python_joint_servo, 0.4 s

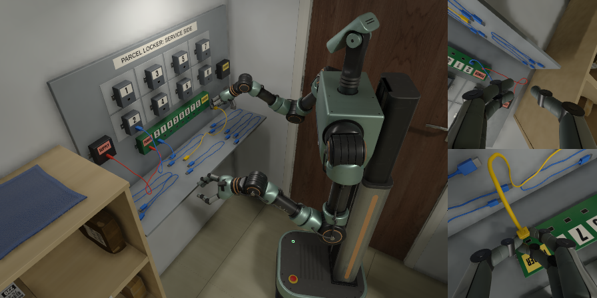R joints 19 28 113 15 -85 -37, 618 -385 991, 72 -17 -67, 54 75 39, 0, tips 0 -8 143, 12 17 148, -12 -2 141. L joints -6 7 132 13 -60 -68, 553 213 978, 90 -17 -40, -1 91 -41, 26, tips 0 22 145, 12 -22 147, -12 -21 146. Torso joints 681. Base. Camera 281 1025 1849, 16 -76 -62, -98 -17 -5
right.servo_j([0.328, 0.494, 1.974, 0.264, -1.477, -0.652])
right.gripper.move(0.000)
right.move_thumb(0.000, -0.008, 0.143)
right.move_index(0.012, 0.017, 0.148)
right.move_middle(-0.012, -0.002, 0.141)
left.servo_j([-0.101, 0.114, 2.306, 0.233, -1.040, -1.190])
left.gripper.move(0.026)
left.move_thumb(0.000, 0.022, 0.145)
left.move_index(0.012, -0.022, 0.147)
left.move_middle(-0.012, -0.021, 0.146)
torso.move(0.681)
base.move(0.000, 0.000, 0.000)

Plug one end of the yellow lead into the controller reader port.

right.servo_j([0.279, 0.504, 1.962, 0.220, -1.314, -0.633])
right.move_thumb(0.000, 0.004, 0.137)
right.move_index(0.012, -0.003, 0.140)
right.move_middle(-0.012, 0.000, 0.142)
left.move_index(0.012, -0.022, 0.146)
base.move(0.000, 0.000, 0.001)
